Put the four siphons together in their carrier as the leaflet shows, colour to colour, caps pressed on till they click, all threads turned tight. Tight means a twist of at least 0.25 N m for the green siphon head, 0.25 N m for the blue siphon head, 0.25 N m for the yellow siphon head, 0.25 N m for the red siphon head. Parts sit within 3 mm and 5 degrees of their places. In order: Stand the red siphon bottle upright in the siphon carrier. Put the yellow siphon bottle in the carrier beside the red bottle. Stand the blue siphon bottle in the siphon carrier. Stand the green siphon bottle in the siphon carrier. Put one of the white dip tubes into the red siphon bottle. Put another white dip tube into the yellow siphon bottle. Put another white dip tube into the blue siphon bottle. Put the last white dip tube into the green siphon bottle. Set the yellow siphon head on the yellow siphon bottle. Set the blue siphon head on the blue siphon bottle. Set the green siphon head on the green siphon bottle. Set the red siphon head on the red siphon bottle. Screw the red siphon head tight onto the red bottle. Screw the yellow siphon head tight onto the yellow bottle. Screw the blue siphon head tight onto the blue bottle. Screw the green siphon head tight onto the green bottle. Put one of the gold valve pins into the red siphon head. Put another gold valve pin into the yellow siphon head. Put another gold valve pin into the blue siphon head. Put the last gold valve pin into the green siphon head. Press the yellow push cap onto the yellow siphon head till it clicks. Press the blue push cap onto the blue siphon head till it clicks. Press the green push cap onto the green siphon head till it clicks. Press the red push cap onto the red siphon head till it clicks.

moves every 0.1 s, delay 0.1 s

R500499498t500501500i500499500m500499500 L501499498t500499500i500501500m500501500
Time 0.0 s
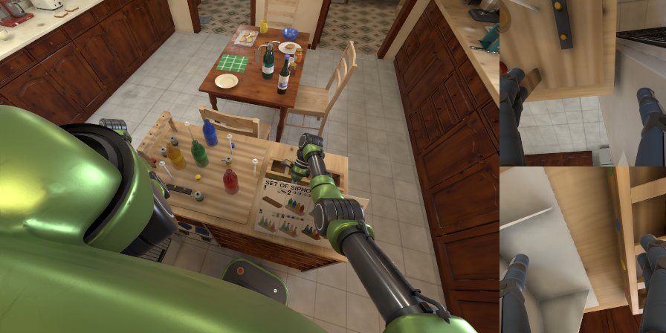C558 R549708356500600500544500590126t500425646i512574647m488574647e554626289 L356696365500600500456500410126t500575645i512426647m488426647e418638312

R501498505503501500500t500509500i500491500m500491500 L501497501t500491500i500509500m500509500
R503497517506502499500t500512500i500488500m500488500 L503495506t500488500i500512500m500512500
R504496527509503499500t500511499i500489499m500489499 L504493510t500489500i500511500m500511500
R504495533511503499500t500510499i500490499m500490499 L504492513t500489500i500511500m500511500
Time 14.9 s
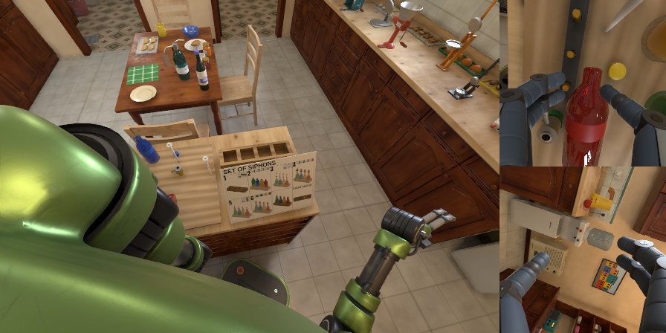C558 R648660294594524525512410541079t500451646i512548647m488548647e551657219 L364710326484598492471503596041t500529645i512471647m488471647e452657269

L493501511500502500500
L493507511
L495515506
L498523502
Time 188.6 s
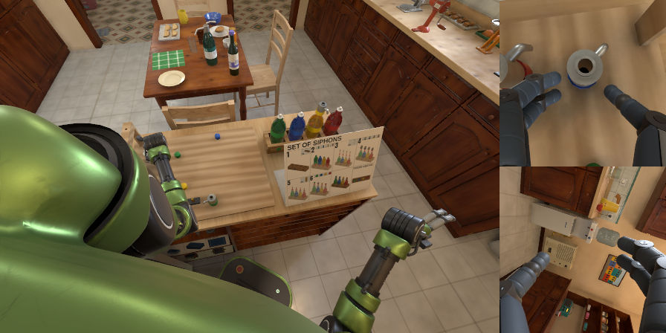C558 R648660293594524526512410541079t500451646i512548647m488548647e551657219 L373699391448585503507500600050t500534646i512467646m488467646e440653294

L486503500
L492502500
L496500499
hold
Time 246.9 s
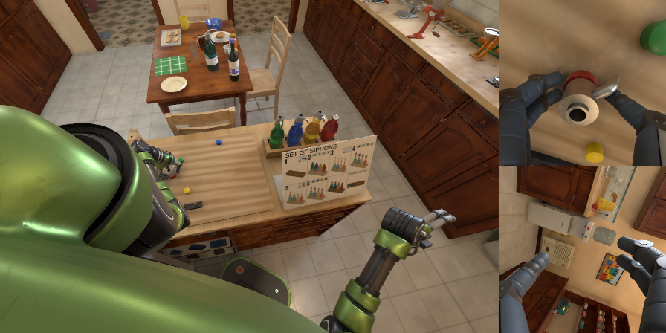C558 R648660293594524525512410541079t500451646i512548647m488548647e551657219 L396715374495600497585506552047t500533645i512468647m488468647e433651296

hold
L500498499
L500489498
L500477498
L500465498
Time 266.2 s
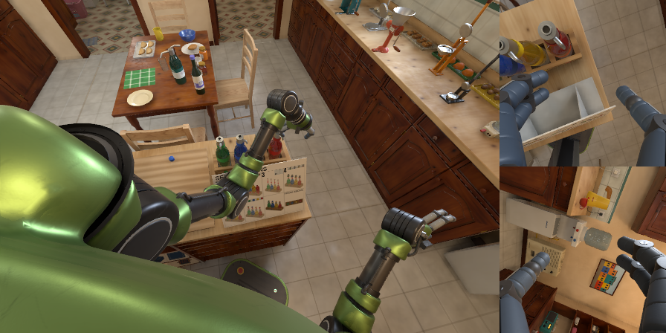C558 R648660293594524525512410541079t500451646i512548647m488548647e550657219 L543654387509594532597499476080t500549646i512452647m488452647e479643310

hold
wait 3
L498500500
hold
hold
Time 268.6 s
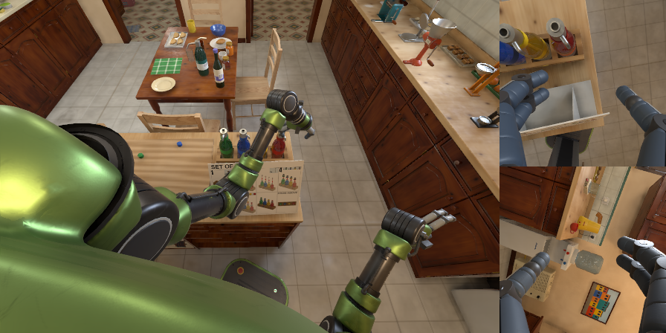C558 R648659293594524525512410541079t500451646i512548647m488548647e549657219 L543654387509594532597498476080t500549646i512452647m488452647e479644311

B511455540
B512452541
B512450543
B512448546
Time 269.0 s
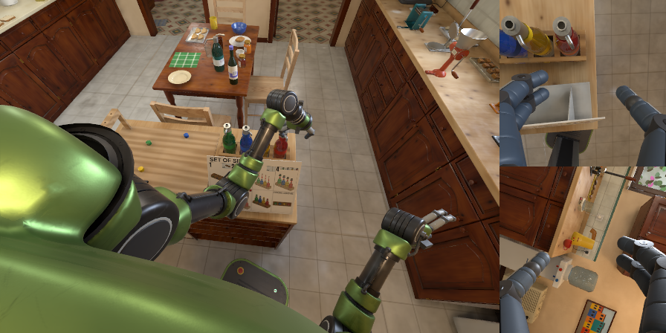C558 R648659293594524525512410541079t500451646i512548647m488548647e548657219 L543654387509594532597498476080t500549646i512452647m488452647e478644311

B513446548
B514443549
B515442550
B515440552
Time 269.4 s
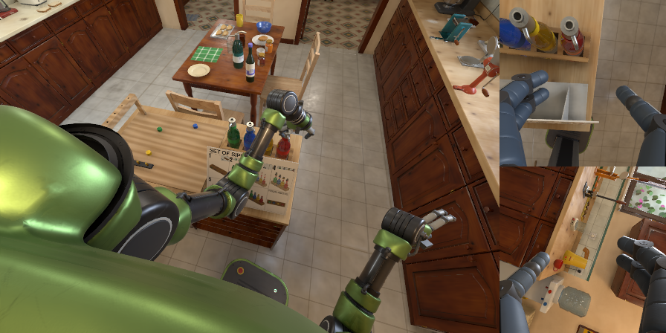C558 R648659293594524525512410541079t500451646i512548647m488548647e548657219 L543654387509594532597498476080t500549646i512452647m488452647e478644311

B515439554
B516437555
B516436556
B516435557
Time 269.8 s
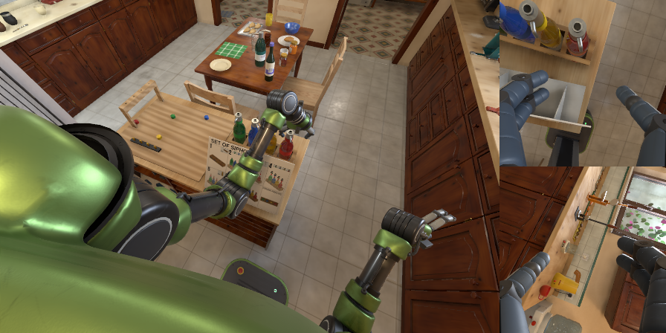C558 R648659293594524525512410541079t500451646i512548647m488548647e547657219 L543654387509594532597498476080t500549646i512452647m488452647e478643311

B517434558
B518433558
B517432559
B517432560
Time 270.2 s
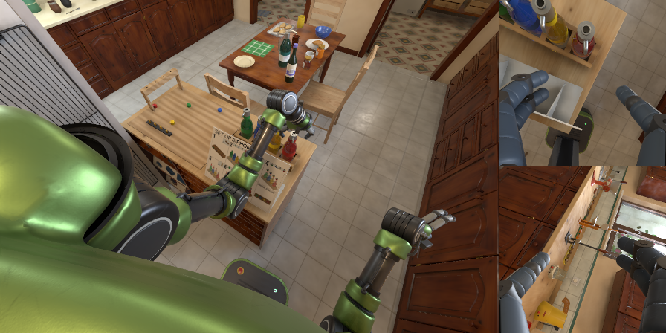C558 R648659293594524525512410541079t500451646i512548647m488548647e547657219 L543654387509594532597499476080t500549646i512452647m488452647e478644312

B518431560
B518431560
B518431561
B518431561
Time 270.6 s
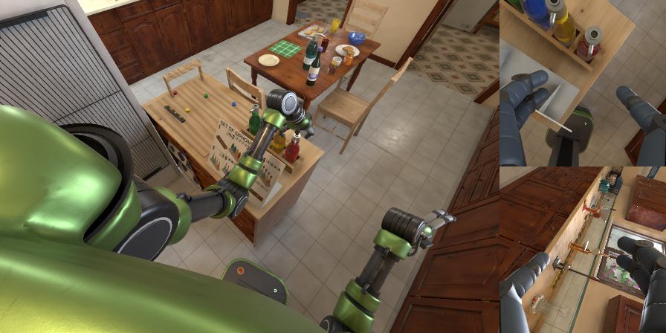C558 R648660293594524525512410541079t500451646i512548647m488548647e547657219 L543654387509594532597499476080t500549646i512452647m488452647e477643312

B518431560
B517432560
B517432559
B517432559
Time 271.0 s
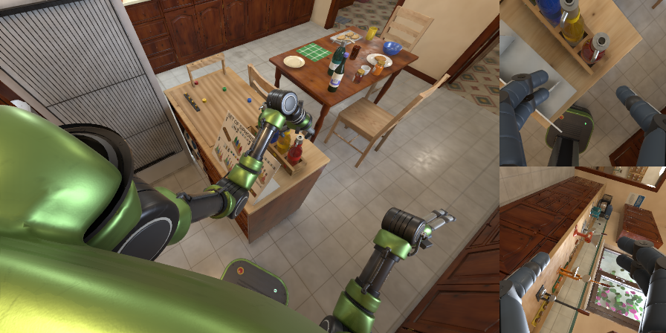C558 R648660293594524525512410541079t500451646i512548647m488548647e546657219 L543654387509594532597499476080t500549646i512452647m488452647e477643312

B517433558
B517435557
B517436556
B516437556
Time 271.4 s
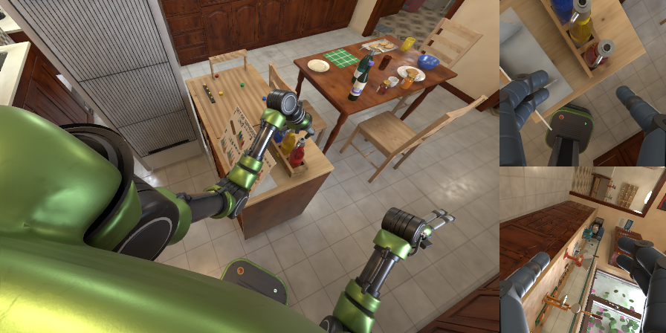C558 R648660293594524525512410541079t500451646i512548647m488548647e547657219 L543654387509594532597499476080t500549646i512452647m488452647e477644312

B515438554
B515440553
B515441551
B514443550
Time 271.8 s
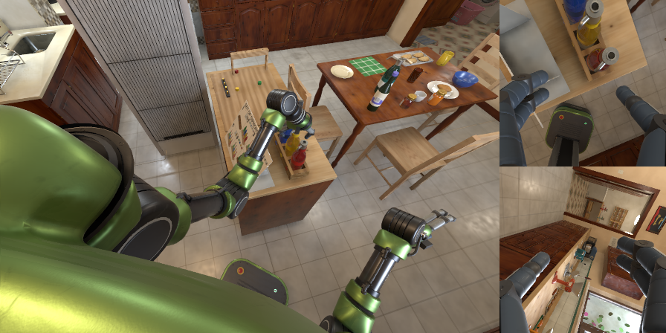C558 R648660293594524525512410541079t500451646i512548647m488548647e547657219 L543654387509594532597499476080t500549646i512452647m488452647e477644311

B513445548
B513447546
B512449544
B512451543
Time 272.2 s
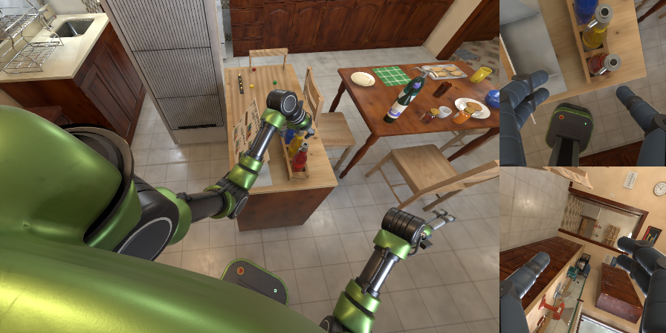C558 R648660293594524525512410541079t500451646i512548647m488548647e547657219 L543654387509594532597499476080t500549646i512452647m488452647e477644311

B511454541
B510456538
B510459535
B509461533
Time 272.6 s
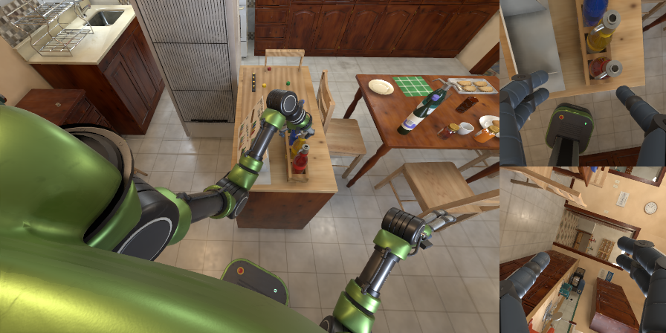C558 R647660293594524525512410541079t500451646i512548647m488548647e548657219 L543654387509594532597499476080t500549646i512452647m488452647e478644311

B508464531
B507467529
B507470526
B506473524
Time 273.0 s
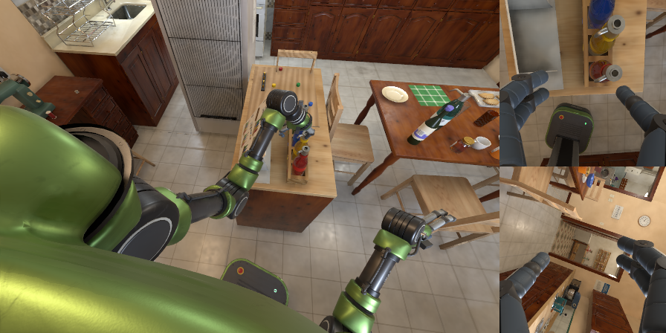C558 R647660293594524525512410541079t500451646i512548647m488548647e548657219 L543654387509594532597499476080t500549646i512452647m488452647e478644311

B505476521
B505479518
B504482515
B503485513
